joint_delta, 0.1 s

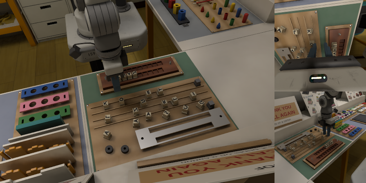R joints -2 16 127 0 37 92, 457 16 864, 0 0 -100, -100 0 0, 26. Torso joints 415. Camera 921 -12 1349, -64 13 -75, 26 96 -6

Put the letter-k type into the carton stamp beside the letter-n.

R549540456494503456500
